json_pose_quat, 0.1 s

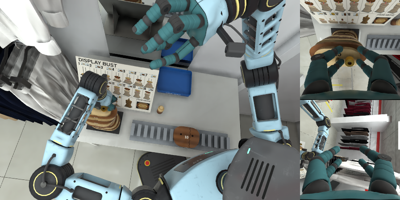R 365 141 767, -12 96 -25, -2 25 97, 44, tips 19 -30 131, 19 30 131, -19 30 131, -19 -30 131. L 470 269 273, 0 0 -100, -47 -88 0, 32, tips 19 24 131, 19 -24 131, -19 -22 130, -19 24 131. Base. Camera 203 226 1006, 28 -20 -94, -35 -93 9
{"right": {"position": [0.365, 0.141, 0.767], "rotation": [0.041, 0.042, -0.791, -0.609], "gripper": 0.044, "thumb": [0.019, -0.030, 0.131], "index": [0.019, 0.030, 0.131], "middle": [-0.019, 0.030, 0.131], "ring": [-0.019, -0.030, 0.131]}, "left": {"position": [0.470, 0.269, 0.273], "rotation": [0.001, -0.971, 0.241, -0.001], "gripper": 0.032, "thumb": [0.019, 0.024, 0.131], "index": [0.019, -0.024, 0.131], "middle": [-0.019, -0.022, 0.130], "ring": [-0.019, 0.024, 0.131]}, "base": [0.000, 0.000, 0.000]}

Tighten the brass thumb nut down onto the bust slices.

{"right": {"position": [0.365, 0.142, 0.767], "gripper": 0.045}, "left": {"position": [0.473, 0.281, 0.272], "rotation": [0.002, -0.996, -0.088, -0.004], "middle": [-0.019, -0.024, 0.131]}, "base": [0.000, 0.000, 0.001]}
